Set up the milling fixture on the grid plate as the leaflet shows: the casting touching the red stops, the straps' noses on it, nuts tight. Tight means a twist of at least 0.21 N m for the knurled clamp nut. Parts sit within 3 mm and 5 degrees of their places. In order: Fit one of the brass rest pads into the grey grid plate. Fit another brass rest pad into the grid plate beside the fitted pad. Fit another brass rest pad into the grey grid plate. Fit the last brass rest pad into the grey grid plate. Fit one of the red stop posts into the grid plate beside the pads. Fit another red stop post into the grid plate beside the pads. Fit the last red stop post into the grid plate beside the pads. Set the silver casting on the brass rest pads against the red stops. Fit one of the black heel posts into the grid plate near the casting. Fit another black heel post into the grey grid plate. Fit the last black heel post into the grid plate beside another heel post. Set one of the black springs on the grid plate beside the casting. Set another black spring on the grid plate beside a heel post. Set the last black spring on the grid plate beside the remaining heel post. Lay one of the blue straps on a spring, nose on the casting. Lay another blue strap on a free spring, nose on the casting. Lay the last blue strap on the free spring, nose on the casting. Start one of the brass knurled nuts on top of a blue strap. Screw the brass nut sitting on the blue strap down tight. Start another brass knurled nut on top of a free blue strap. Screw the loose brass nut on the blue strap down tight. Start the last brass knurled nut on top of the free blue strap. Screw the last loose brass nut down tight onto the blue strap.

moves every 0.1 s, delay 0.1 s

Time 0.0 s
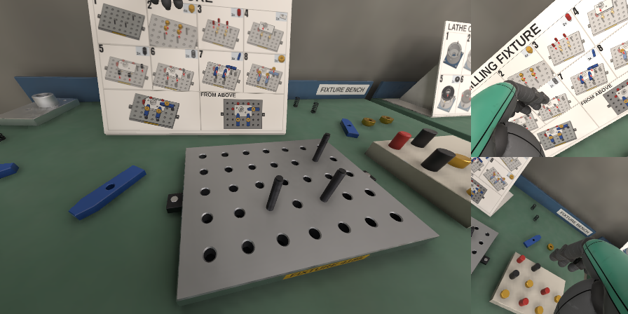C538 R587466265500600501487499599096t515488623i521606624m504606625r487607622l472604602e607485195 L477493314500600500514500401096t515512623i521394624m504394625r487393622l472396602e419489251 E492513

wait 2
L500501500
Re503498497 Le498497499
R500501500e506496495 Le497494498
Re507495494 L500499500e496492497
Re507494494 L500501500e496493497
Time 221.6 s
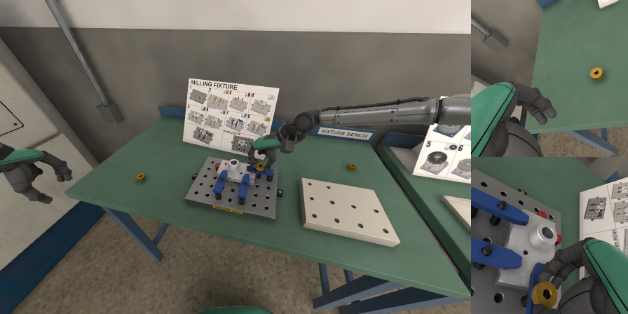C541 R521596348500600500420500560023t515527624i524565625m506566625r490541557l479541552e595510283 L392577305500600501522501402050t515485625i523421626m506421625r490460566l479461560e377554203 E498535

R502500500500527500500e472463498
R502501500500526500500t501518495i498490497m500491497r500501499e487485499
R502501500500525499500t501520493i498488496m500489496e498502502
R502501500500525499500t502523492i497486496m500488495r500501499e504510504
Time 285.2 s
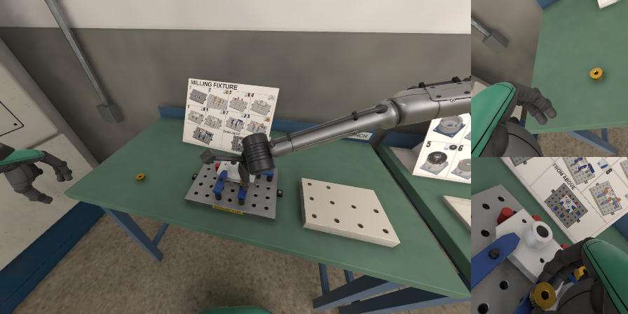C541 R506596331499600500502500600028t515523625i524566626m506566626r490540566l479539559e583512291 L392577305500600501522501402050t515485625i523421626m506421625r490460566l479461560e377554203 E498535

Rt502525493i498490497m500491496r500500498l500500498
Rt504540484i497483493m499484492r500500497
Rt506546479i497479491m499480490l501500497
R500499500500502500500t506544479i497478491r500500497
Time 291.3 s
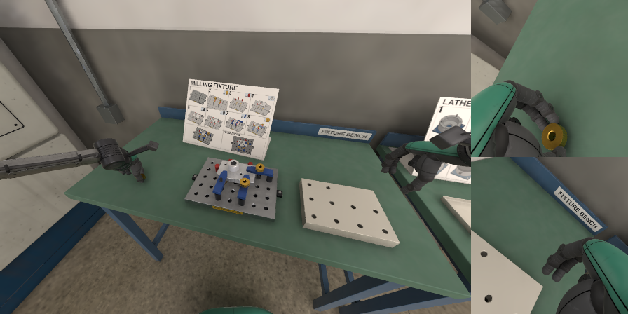C541 R602575315500600500514500599050t515515624i524579625m506579625r490540566l478539560e626553215 L407616348500600500553500415027t516473623i523431625m506431625r490460565l479461559e381534258 E498535

L503487499500498500500t502476492r500500497l501500497
L508477498500496500500t502475491i498513496m499513495r500500497l501499498
L522475496500490500500m499514495l500500498
L536479494500484500500r500500497l500500498
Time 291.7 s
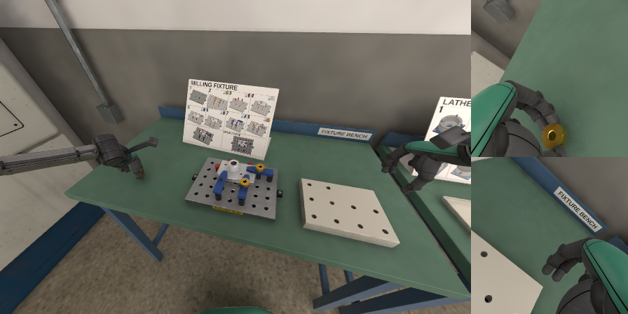C541 R602575315500600500514500599050t515515624i524579625m506579625r490540566l478539560e626553215 L410609347500600500557500418024t516471623i524432625m506432625r490460561l479460555e382532259 E498535

L544484492500482500500r500500497l500500498e520489528
L545487492500481500500
L545488492500481500500r500499498l500499498
L545489491499481500500
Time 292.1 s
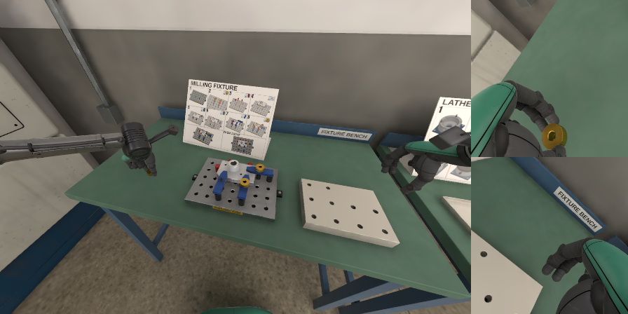C541 R602575315500600500514500599050t515515624i524579625m506579625r490540566l478539560e626553215 L425603345500600501575501434024t516471624i523432625m506432625r490460558l479460553e388529268 E498535

L545488491499480500500e536495532
L545488491499480500500t501475491r499499499l500499499e537495529
L545488492500481500500e538497526
L545488492500481500500e541498524
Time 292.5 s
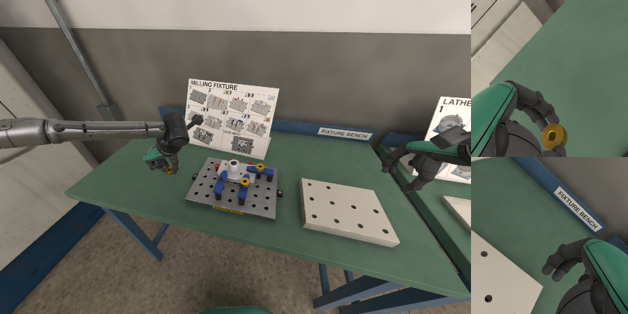C541 R602575315500600500514500599050t515515624i524579625m506579625r490540566l478539560e626553215 L445598341500600501591500458024t516471624i523433625m506432625r490459557l478459552e402527281 E498535

L545489491499481500500r500499499e545491521
L545488491499481500500e550481517
L544488492500481500500e552476512
L544488492500481500500e550478507
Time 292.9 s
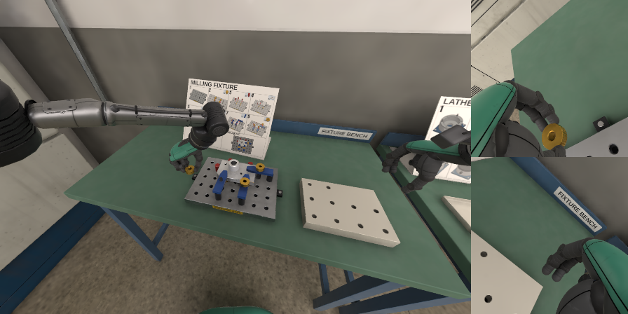C541 R602574315500600500514500599050t515515624i524579625m506579625r490540566l478539560e626553215 L464593338500600500599500486024t515471624i523433625m506432625r490458556l478458551e421523290 E498535

L543489492500481499500e547491506
L541493492500482499500e543498504
L529506494500487500500e534502502
L515516497500493500500e519506501
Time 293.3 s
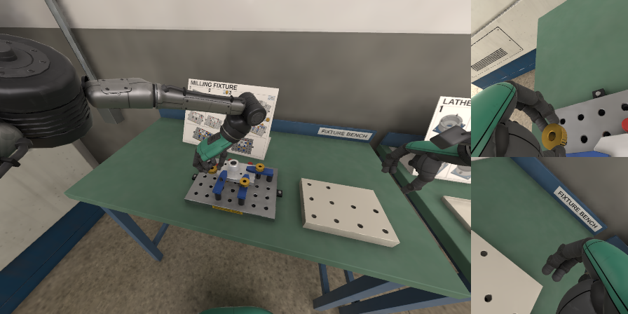C541 R602575315500600500514500599050t515515624i524579625m506579625r490540566l478539560e626553215 L483589335500600500599500515024t515471624i523433625m506432625r490458556l478458551e442518293 E498535

L505514499
L501505500
hold
hold
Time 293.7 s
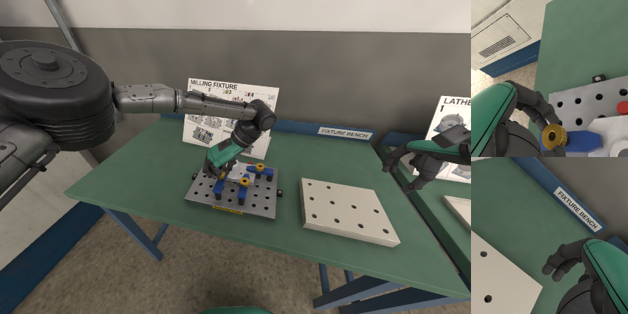C541 R602574315500600500514500599050t515515624i524579625m506579625r490540566l478539560e626553215 L487594334500600500598500521024t515471624i523433625m506432625r490458556l478458551e448520294 E498535

L499501500501500499500
L499503501502500499500
L499506501
L500508501
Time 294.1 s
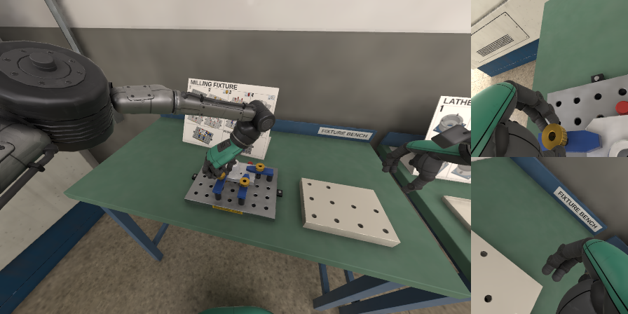C541 R602574315500600500514500599050t515515624i524579625m506579625r490540566l478539560e626553215 L487595334501600502598499521024t515471624i523433625m506432625r490458556l478458551e447520294 E498535

L500506500500501500500
L500502500500503500500
L499501500500508500500
L499501500500515500500
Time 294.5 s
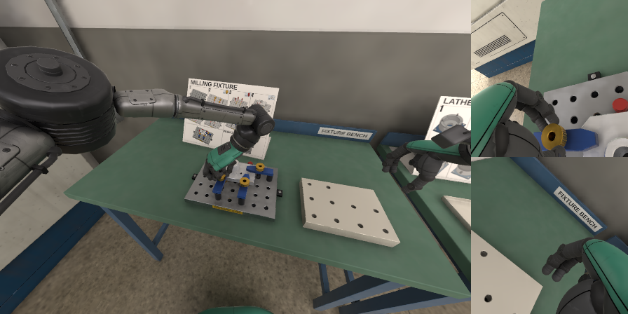C541 R602574315500600500514500599050t515515624i524579625m506579625r490540566l478539560e626553215 L487597334500600502598499519024t515471624i523433625m506432625r490458556l478458551e447521294 E498535

L499501500500525500500
L499501500500535500500e485485496
L498501500500545500500
L497502500500552500500e466489494
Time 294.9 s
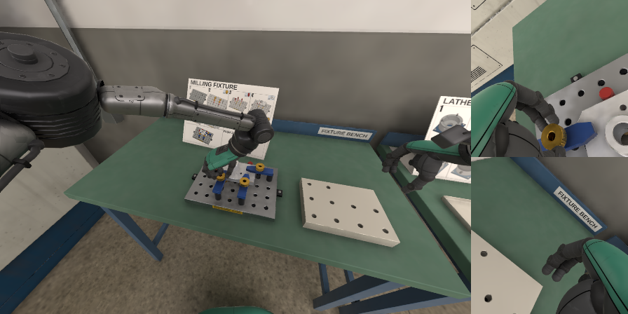C541 R601575315500600500514500599050t515515624i524579625m506579625r490540566l478539560e626553215 L487597334501600501597499475024t515472624i523433625m506432625r490458556l478458551e440515293 E498535

L497502501500554500500
L497501502500555500500
L497502502500555500500
L496502502500555501500t500473490i499510497m500510496r500499500e454498483
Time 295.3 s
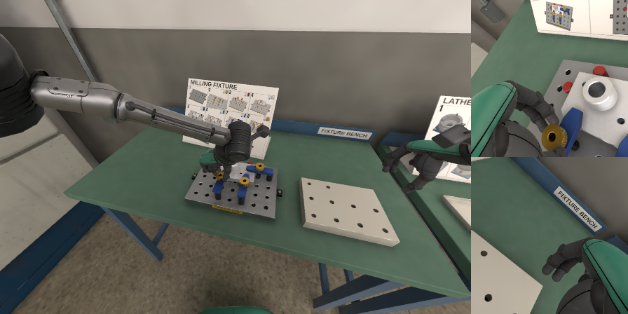C541 R601574315500600500514500599050t515515624i524579625m506579625r490540566l478539560e626553215 L487597334502600500557499418024t516473624i523434624m506434624r490458556l478458551e427512289 E498535

L496502502500555501500e456498480
L496502502500554500500e461501480
L496502502500548500500e470501483
L496502503499541500500
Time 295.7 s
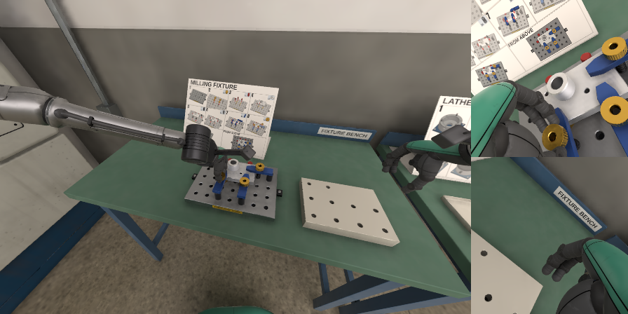C541 R601574315500600500514500599050t515515624i524579625m506579625r490540566l478539560e626553215 L487597333501600498470498404024t517472624i524433624m506434624r490457556l478458551e407512280 E498535

L496502503499537500500
L497501503500534499500
L497501503500531499500
L497501503500530499500
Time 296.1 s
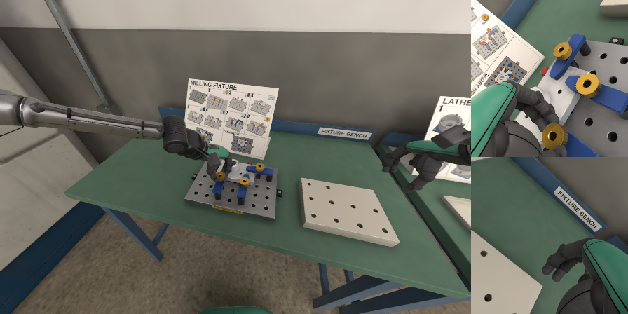C541 R601574315500600500514500599050t515515624i524579625m506579625r490540566l478539560e626553215 L486597333500600498429498429024t517472624i524433624m506433624r490457556l478458551e403513278 E498535

L498501503500533500500t498475491i498512497
L498501503499537500500
L499501503499540499500
L499501503499545499500e518527516
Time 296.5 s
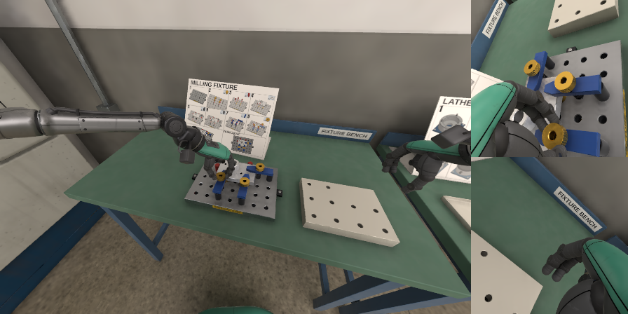C541 R602574315500600500514500599050t515515624i524579625m506579625r490540566l478539560e626553215 L486597334498600498402498478024t517471623i524432625m506433624r490457556l478458551e402529281 E498535

L500500502500551499500
L500500502500555499500e541513523
L501500502500555500500
L501500502500555500500
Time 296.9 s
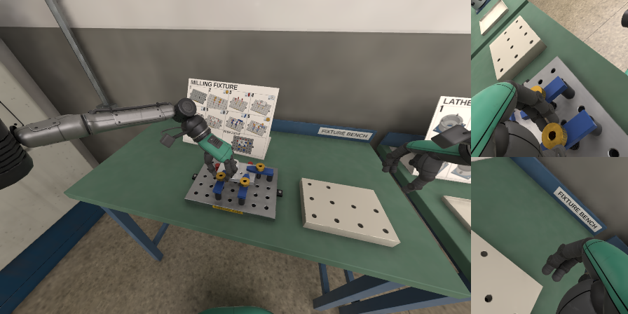C541 R602574315500600500514500599050t515515624i524579625m506579625r490540566l478539560e626553215 L486597334499600500414499552024t516471623i523432625m506432625r490457556l478458551e417536290 E498535

L502500501500555501500t497476491i498514496m501513495e557503517
L502500501500556501500
L502500501500556501500
L502500500500555501500e543495503
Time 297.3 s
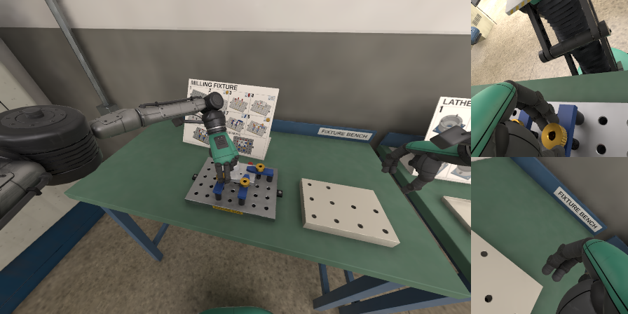C541 R602575315500600500514500599050t515515624i524579625m506579625r490540566l478539560e626553215 L486597335499600501480499598024t514471623i523432625m507431625r490457556l478458551e439537296 E498535

L502500500500555501500
L502499500500548501500t501476491
L502499499500538501500
L501499499500523501500
